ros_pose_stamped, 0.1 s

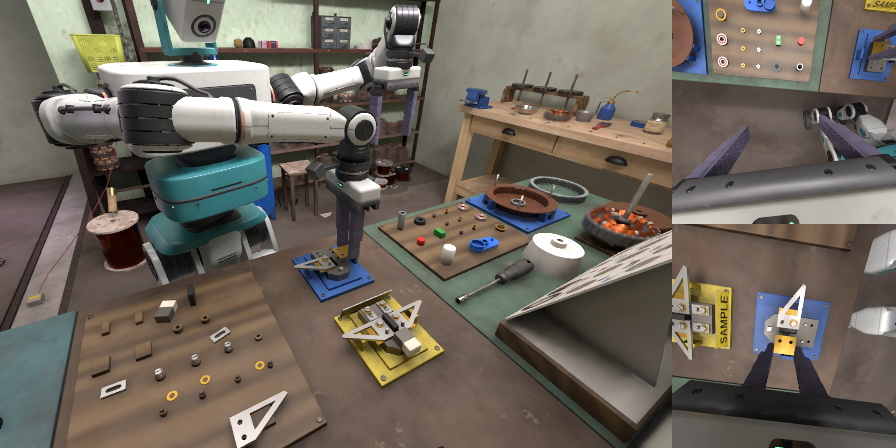R 450 116 53, 0 0 -100, -97 23 0, 37. L 315 401 219, 0 0 -100, 0 -100 0, 128. Base. Camera 832 -282 444, -62 59 -52, 68 74 2
right_pose: {position: {x: 0.4501, y: 0.1161, z: 0.0533}, orientation: {x: 0.619, y: -0.786, z: 0.001, w: 0.001}}
right_gripper: {position: 0.0371}
left_pose: {position: {x: 0.3155, y: 0.4007, z: 0.2187}, orientation: {x: 1.000, y: 0.000, z: 0.000, w: 0.000}}
left_gripper: {position: 0.1280}
base: {forward: 0.0000, left: 0.0000, turn_left: 0.000}

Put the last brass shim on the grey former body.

right_pose: {position: {x: 0.4508, y: 0.1154, z: 0.0512}, orientation: {x: 0.615, y: -0.788, z: 0.000, w: -0.003}}
right_gripper: {position: 0.0000}
base: {forward: -0.0001, left: 0.0000, turn_left: 0.000}
